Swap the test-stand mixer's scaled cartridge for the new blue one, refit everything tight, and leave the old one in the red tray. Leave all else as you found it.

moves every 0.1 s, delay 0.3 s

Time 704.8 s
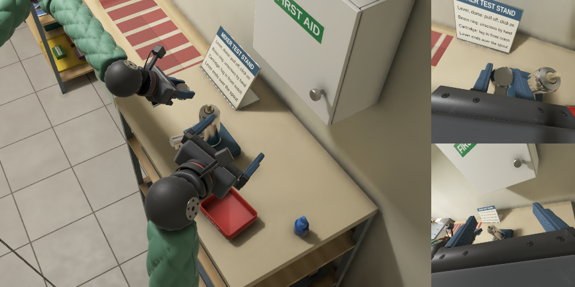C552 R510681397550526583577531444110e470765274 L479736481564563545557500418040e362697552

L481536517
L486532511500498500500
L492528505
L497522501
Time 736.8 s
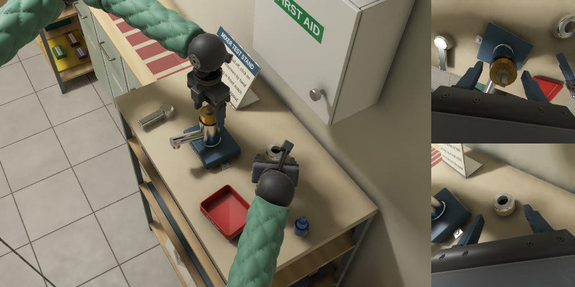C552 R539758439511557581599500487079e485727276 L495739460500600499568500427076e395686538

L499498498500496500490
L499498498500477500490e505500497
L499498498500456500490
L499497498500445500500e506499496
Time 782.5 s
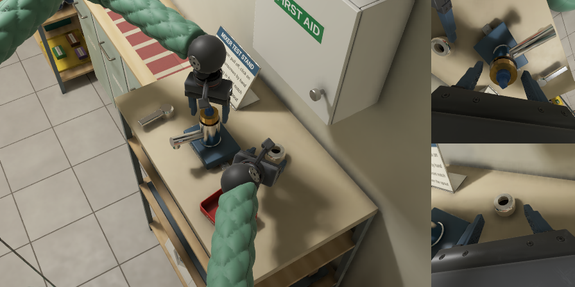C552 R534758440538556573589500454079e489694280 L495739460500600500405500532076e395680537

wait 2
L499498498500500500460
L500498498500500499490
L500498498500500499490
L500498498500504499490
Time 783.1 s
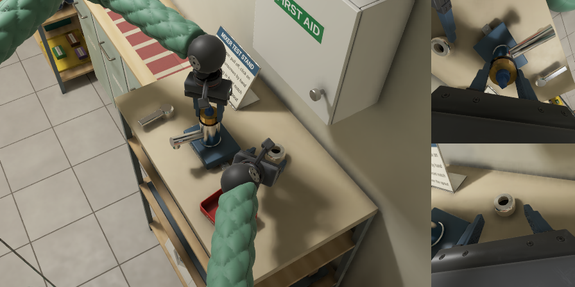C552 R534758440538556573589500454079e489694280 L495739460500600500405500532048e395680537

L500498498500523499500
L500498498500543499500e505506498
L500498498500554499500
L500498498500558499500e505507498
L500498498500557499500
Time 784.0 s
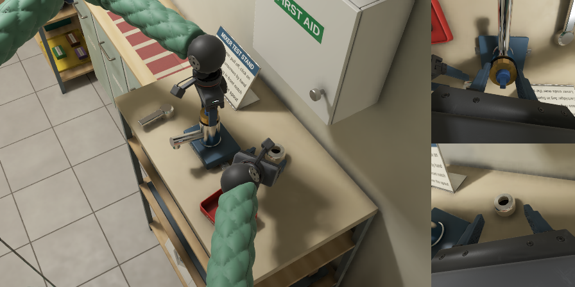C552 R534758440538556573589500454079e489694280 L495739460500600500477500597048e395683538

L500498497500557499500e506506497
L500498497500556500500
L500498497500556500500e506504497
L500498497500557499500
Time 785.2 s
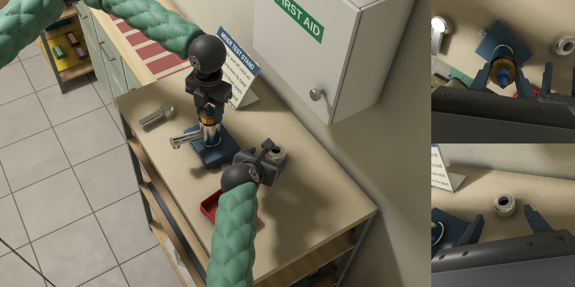C552 R534758440538556573589500454079e489694279 L495740460500600500580500440048e396687538

L499498497500555500500
L499498497500536500500
hold
hold
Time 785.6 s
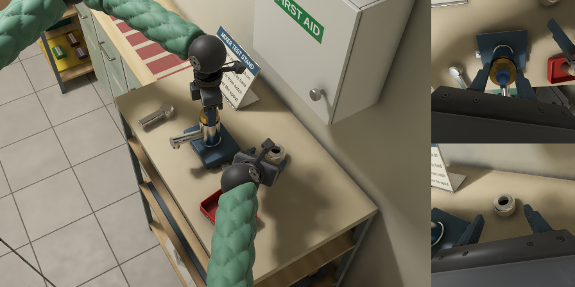C552 R534758440538556573589500454079e489694279 L495740460500600500513500401048e396688538

hold
L499498498499503500524
hold
hold
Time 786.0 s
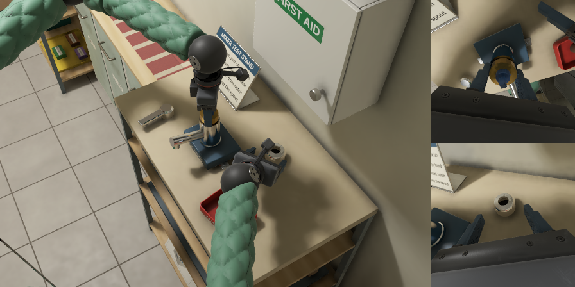C552 R534758440538556573589500454079e489694280 L495740460500600500492500400048e396689538

L499499498500501499500
L499499499e503500498
hold
R501502503 L499491499
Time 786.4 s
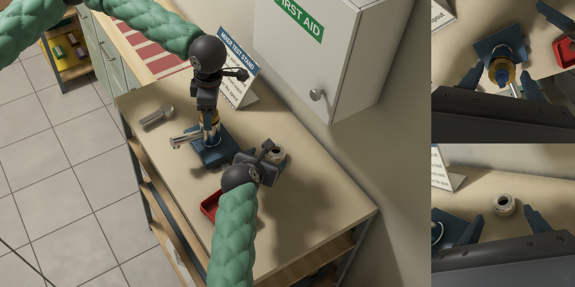C552 R534758440538556573589500454079e489694279 L495739459500600500490500400072e396689538

R506508509 L499479499
R509514515499500500500 L499469499
R511516519 L498463500
R510514519e504508531 L491468504501497496500e496489501
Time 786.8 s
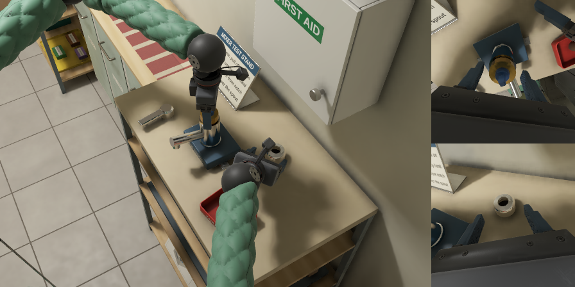C552 R535759441538556573589500454079e489695280 L495738459500600500490500400072e395688538

R507512515e503507527 L481480509503492491500e479492511
R505508512e503506524 L474493513504489488500
R504508511 L473504514504489487500
R504505507 L476513513503489486500
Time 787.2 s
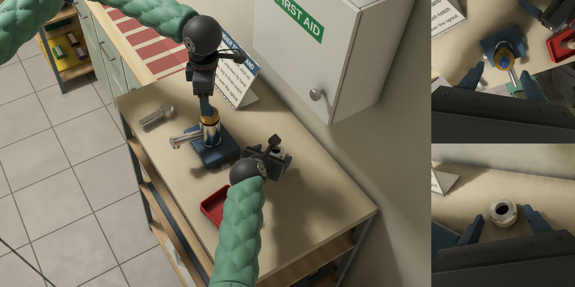C552 R540766449538557573589500454079e490698290 L493725461504600501493501400072e394683538

R503503503 L478519512504488486500
L479521512504488487493
L478521512504489486500
L478520512504489486500
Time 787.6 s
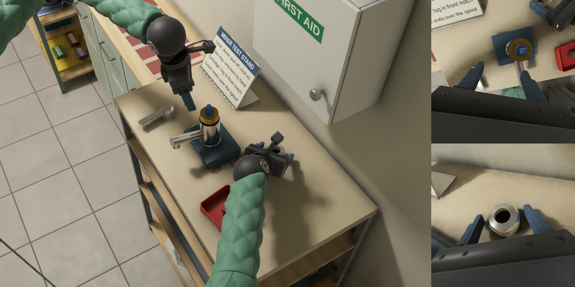C552 R542769454538557573589500454079e490700295 L482728467523597509510506401072e379684546

L477521512504488486500
L478521512504488486500
L477521513504488486500
L478520513504489487500
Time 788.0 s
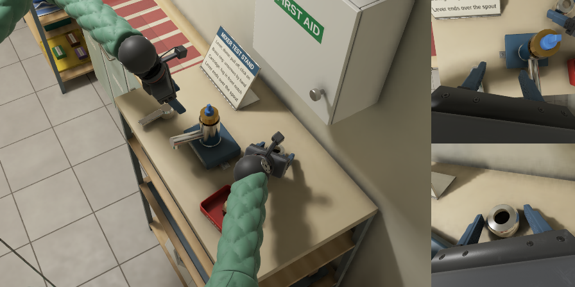C552 R542769454538557573589500454079e490700296 L474738472539590520528509404065e365690551

L477521513504489487500
L477519512504489487500
L477519513504488486500e482512503
L479517511504490487500e486509502
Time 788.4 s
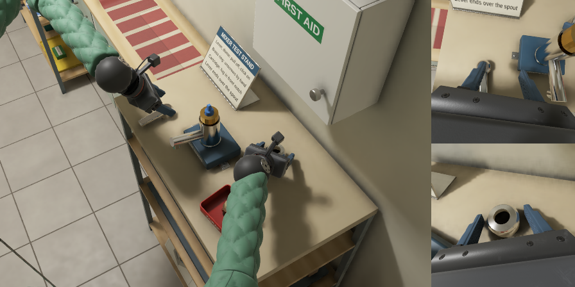C552 R542769454538557573589500454079e490700296 L464747478551580532545507411065e354696554

L483514509503492490500e490509501
L489509505502495494500
hold
hold
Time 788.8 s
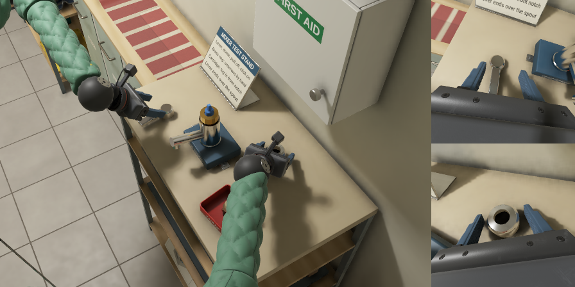C552 R542769454538557573589500454079e490700296 L456755483559567545559501419065e345701555

L499498499
L499498499500499500500
hold
hold
hold
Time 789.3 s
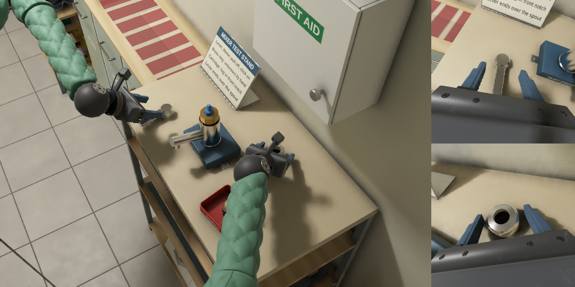C552 R542769454538557573589500454079e490700296 L454757484560565547562500421065e343703555

hold
R499499498
hold
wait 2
R498498499500500500460
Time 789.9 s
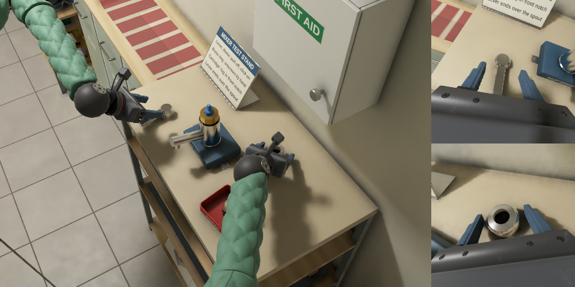C552 R542769453538557573589500454079e490700296 L454757484560565548562500422065e343703555

R498498499500500500460
R499498498500500500460
R499499498500500500460
R499499499500500500490
R499499499500500500490
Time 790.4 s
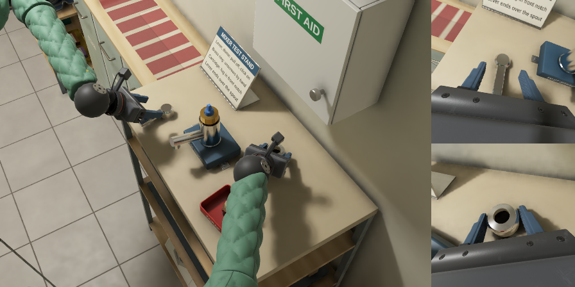C552 R542769453538557573589500454055e490700296 L454757484560565547562500422065e343703555

R498492499500500500490
R497480499
R491468501501499500500e500477505
R482462503500497500500
R474459505500496500500
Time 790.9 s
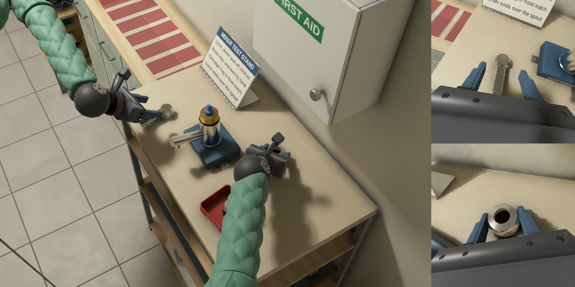C552 R542768453538557573589500454055e490700295 L454757484560565547562500422065e343703555

R470459506500496500500e498471504
R468459506500495500500e497469503
R468459506500495500500e497470506
R467460506500495501500e496471505
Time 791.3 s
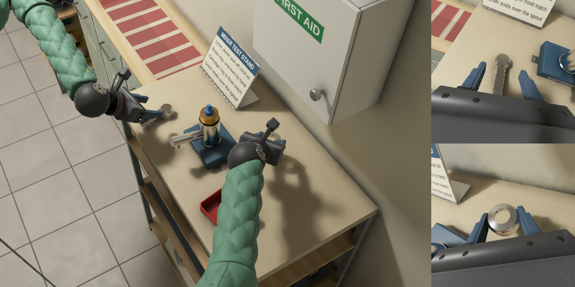C552 R536754455536557574590500456055e490689294 L454757484560565547562500422065e343703555

R466460506500495501500e495470505
R467459506500495500500e495472507
R466459506500495500500e494471505
R462466507500494500500e495477507
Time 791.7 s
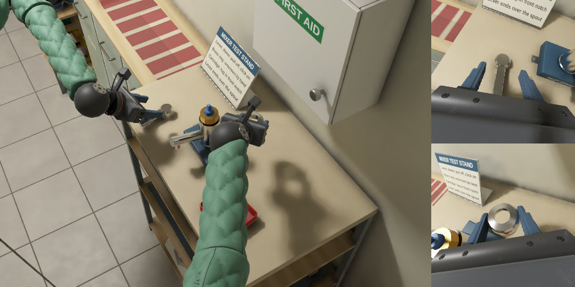C552 R523738457531557576593500462055e488676293 L454757484560565548562500422065e343703555

R459479508500494500500e497486509
R460492508500494500500e500498510
R468504506500496500500e503508510
R480508503e503509508
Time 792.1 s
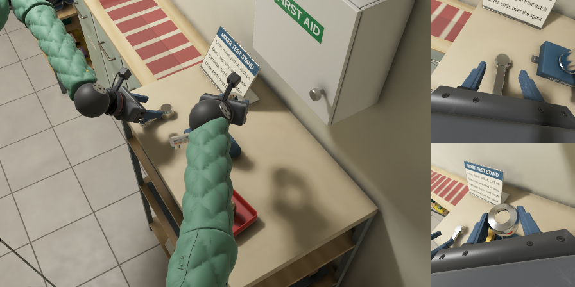C552 R509722460525557578595500469055e486664293 L454757484560565548562500422065e344703555

R491504500501499500500
hold
hold
hold
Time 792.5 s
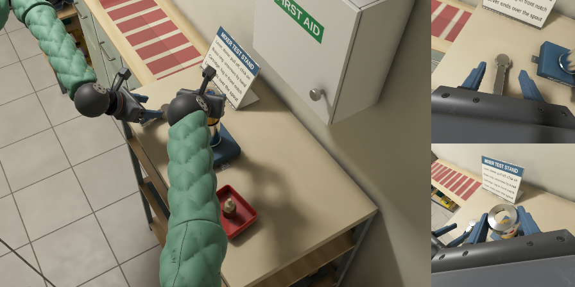C552 R496722463521557579597500475055e486664295 L454757484560565547562500422065e344703555

R499507501495500501500 Le502498500
R500515502490500503500
R500519503488500503500
R499520502489499503500e498492527
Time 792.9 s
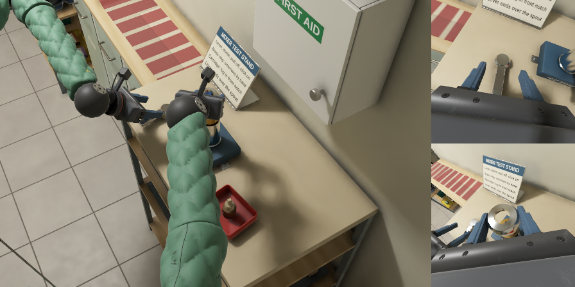C552 R495722463520556580597500475055e486665295 L454757484560565548562500422065e344703555

R500513500493500502500
R499508498
R498504494
R497501492
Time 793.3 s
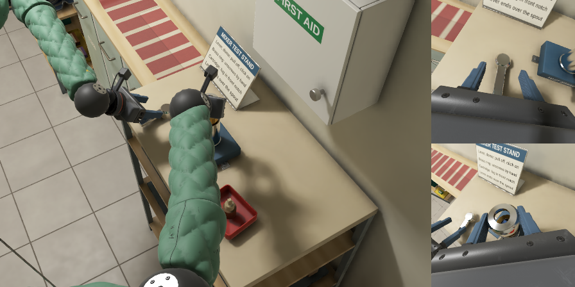C552 R496730465518568571597500476055e485658303 L454757485560565547562500422065e344702555

R498502494502500499500
R498505497504500498500
R498507498508500498500
R498509499511500497500e509537490
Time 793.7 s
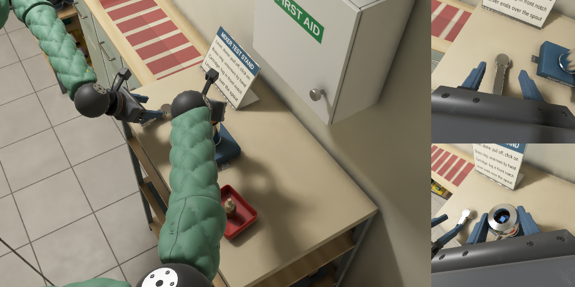C552 R496733463517570569597500475055e485658303 L454757484560565547562500422065e344702555

R499512500508499499500e507532496
R499509500505499499500e505524499
R498507501e503516505
R499509501501500499500e503516505
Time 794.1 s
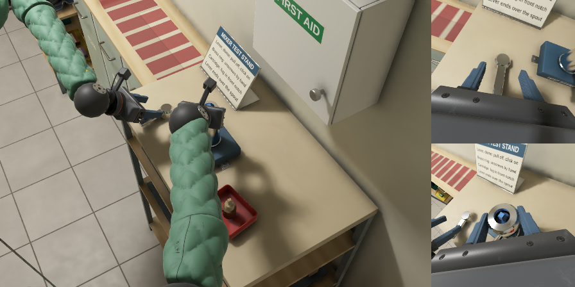C552 R496736463520562576597500475055e487667299 L454757484560565547562500422065e344702555

R499513501501500500500e503516506
R499516502e503516507
R499517502e503515507
R499516501e502510507
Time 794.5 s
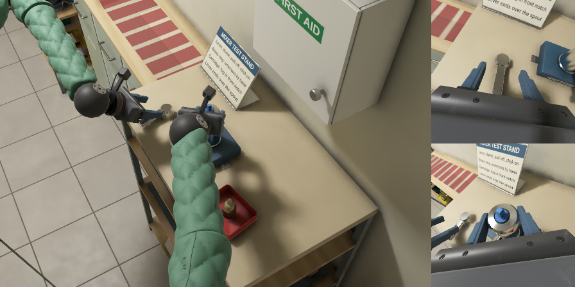C552 R496738463520558579597499476055e488674297 L454757484560565548562500422065e344702555

R499510500e500500508
R499506499e499494507
R498505499e499494507
Re500496507
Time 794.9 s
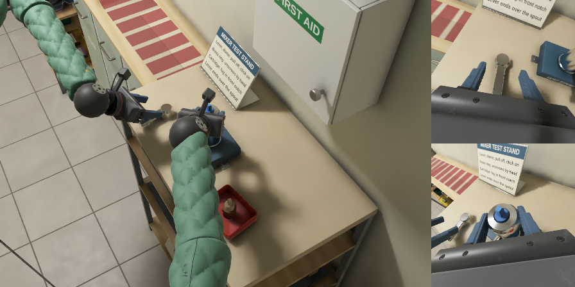C552 R496739463520556581597500476055e489678297 L454757484560565548562500422065e344702555

R498504499
hold
hold
R498501499
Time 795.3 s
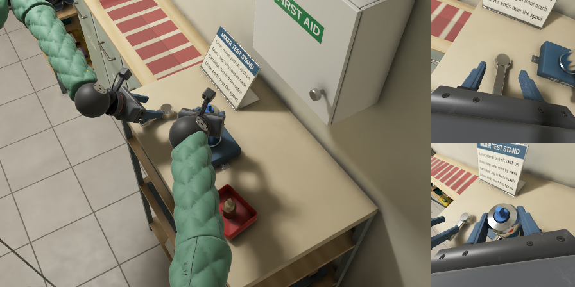C552 R496739463520556580597500476055e489676296 L454757485560565547562500422065e344703555

R498497499
Re499492507
hold
R498496499500500500500
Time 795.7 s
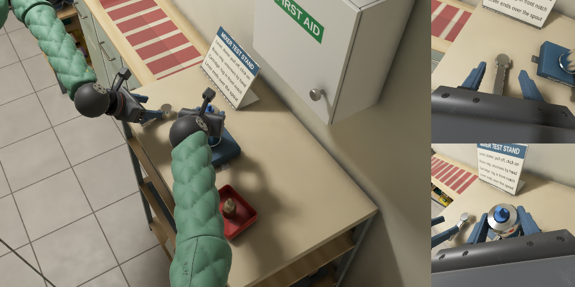C552 R496739463520556580597500476055e489676296 L454757484560565547562500422065e344702555

hold
hold
R499497499500500500524
hold
hold
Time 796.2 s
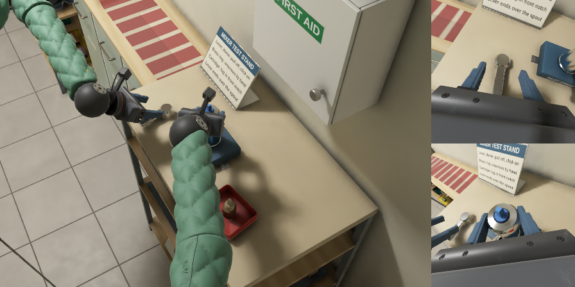C552 R496739463520557580597500476055e489675296 L454757484560565547562500422065e344702555

hold
R499498497 L501500500
R496492489e498491497 L506506504
R494485479 L511512509
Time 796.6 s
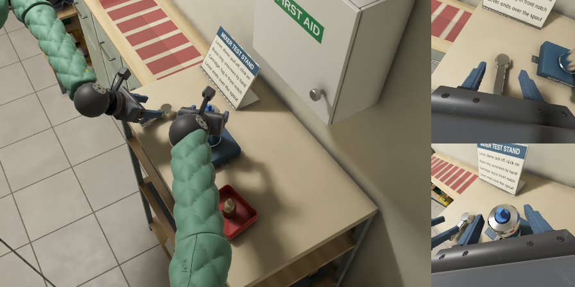C552 R495738463520557580597500476079e489675297 L454757484560565548562500422065e344702555

R492480471 L515516512
R492481468500501500500e494485475 L516517512501501499500
R496485462499502501500 L514515511
R500489455499503501500 L512512509500500500500
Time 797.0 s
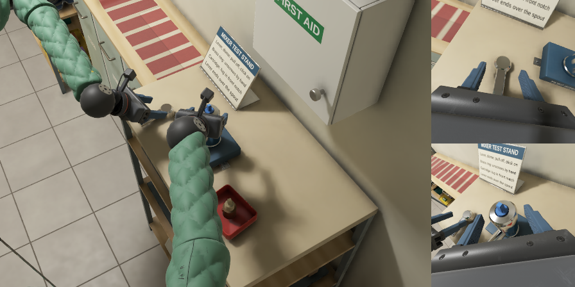C552 R494734458520557580597500476079e488672292 L457761487560565548562500422065e344703555

R503495449498503501500e490494459 L510510507
R505497445498504500500e488493457 L509509505
R506497445498504500500e486493457 L505504503
R506498446498504501500e484495458
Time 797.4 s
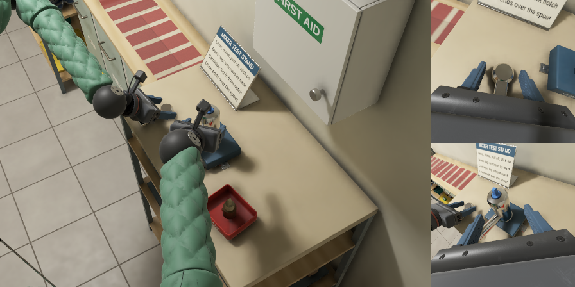C552 R494729441522558579596500473079e485667278 L463767492560564548562500421065e345705555

R506498446498504501500e482494458 L499499500
R505498449498504501500e482496462
R504498457499504501500e484497469
R504499469499503501500
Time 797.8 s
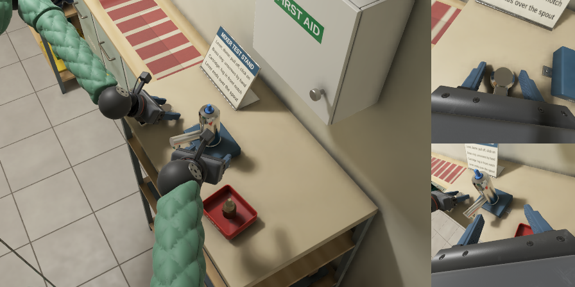C552 R497729419526560575594500467079e479665257 L465769494560564547562500421065e346705555

R502499483
hold
R499499499
L499498499
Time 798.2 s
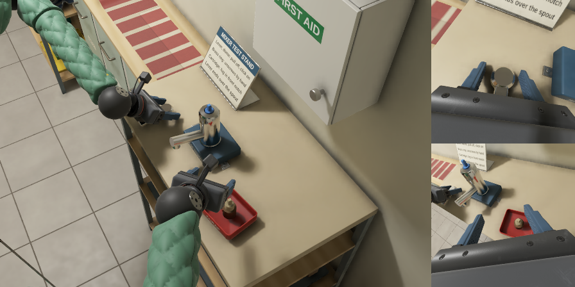C552 R499728403529562573593501463079e471663242 L465769494560564548562500421065e345706555

hold
hold
L499498498
L499497498
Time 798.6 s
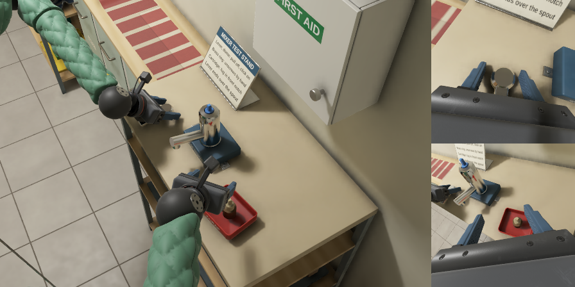C552 R499728403529562573593500463079e471663241 L465769494560564547562500421065e346705555

hold
hold
hold
L499499499500500500460
L499499499500500500460
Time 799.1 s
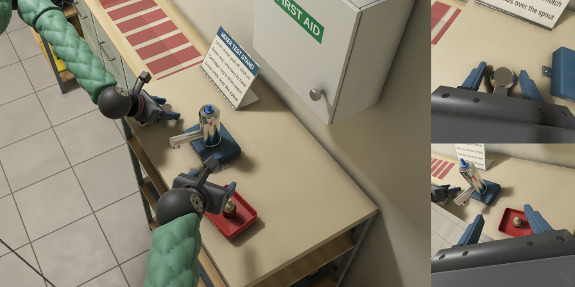C552 R499728403529562573593500463079e471663241 L465769494560564547562500421065e346705555

L499498499500500500460
L500498499500500500460
L500498499500500500490
L499498498500500500490
L499490498500500499490
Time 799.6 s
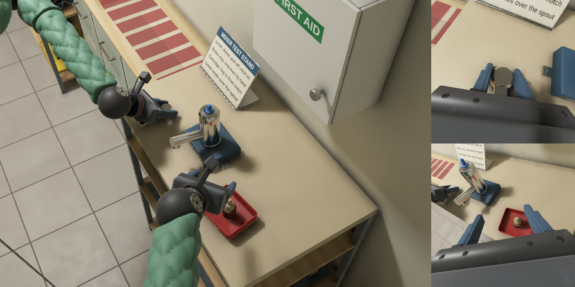C552 R499728403529562573593500463079e471663241 L465769494560565547562500421041e345705555

L501477497e504492500
L506464492501501500500
L514455484501502501500
L521453478500503500500
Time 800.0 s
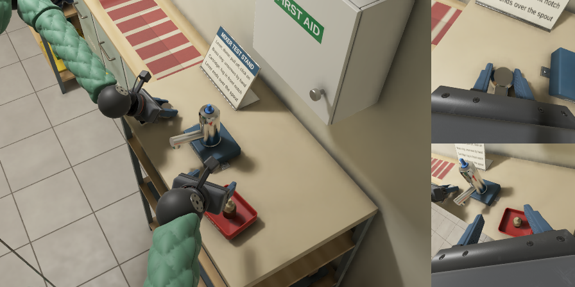C552 R499728403529562573593501463079e471663241 L465767493560564547562500422040e345705555

L525452475500503500500
Re503502504 L526453474500503500500e539484491
L525452473500503500500e538482491
L525452474500503499500e538483489
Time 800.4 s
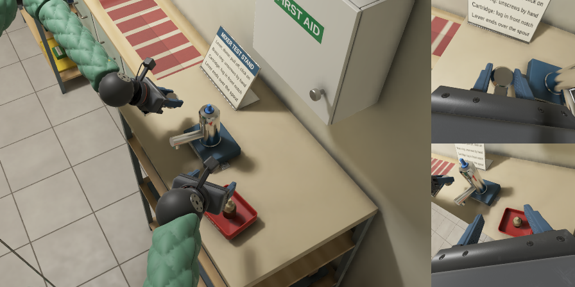C552 R499728403529562573593500463079e470663240 L472750487562564546559500420040e352700554

L525452474500503499500e538482487
L527456471500503500500e541483486
L530468468500504500500e544487482
L531482468500504500500
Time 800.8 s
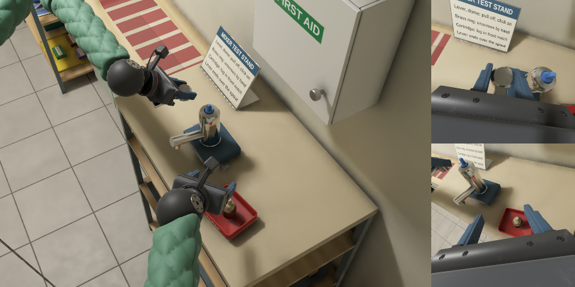C552 R499728403529562573593501463079e471664241 L483730477564564543556500417040e366694551

L525500474501503500500
L516507483
L506505492500501499500
hold
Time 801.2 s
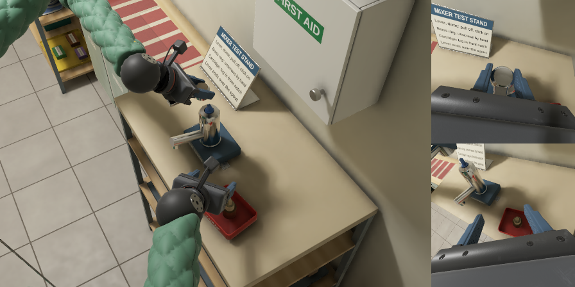C552 R499729403529562573593501463079e471663241 L496720465565565540552500414040e382687545

hold
hold
hold
hold
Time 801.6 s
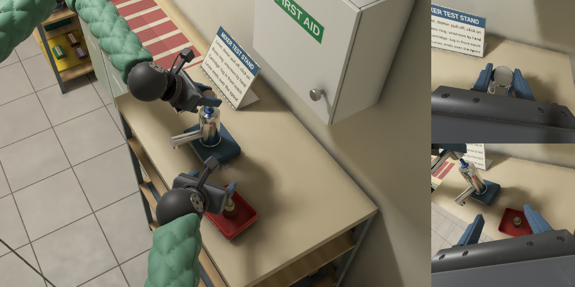C552 R499728403529562573593500463079e471663241 L498722462566564539551500414040e388688542

L500499499
hold
hold
L499498499
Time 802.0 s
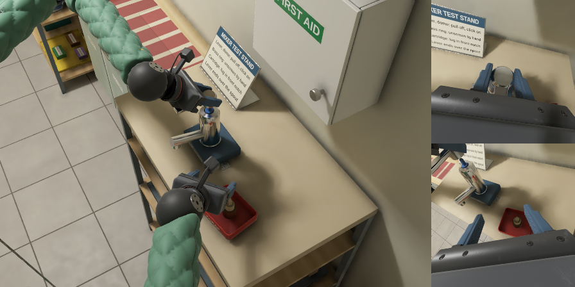C552 R499728403529562573593501463079e471663241 L499723462566564539551500414040e388688542

hold
L499499499
L499501499
L499505499
L499509499
L498512499
